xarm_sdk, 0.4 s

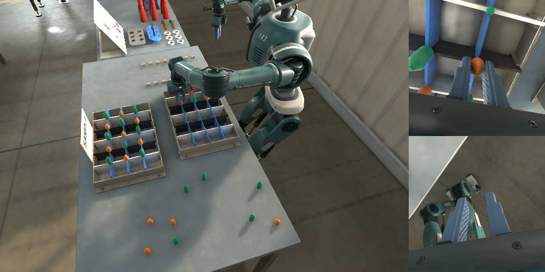R 267 -358 171, 0 0 -100, -38 -93 0, 24. L 477 97 78, 0 0 -100, 97 25 0, 17. Base. Camera 398 1015 898, -3 -65 -76, -100 4 0
right.set_servo_cartesian([267.5, -358.2, 171.1, -179.9, 0.2, -22.2])
right.set_gripper_position(183)
left.set_servo_cartesian([476.6, 96.8, 77.5, -179.8, 0.2, 104.3])
left.set_gripper_position(130)
base.move(0.0, 0.0, 0.0)

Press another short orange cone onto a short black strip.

right.set_servo_cartesian([267.4, -358.1, 171.1, -179.9, 0.2, -22.2])
left.set_servo_cartesian([476.1, 96.7, 74.1, -180.0, -0.3, 104.3])
left.set_gripper_position(0)
base.move(0.0, 0.1, 0.0)
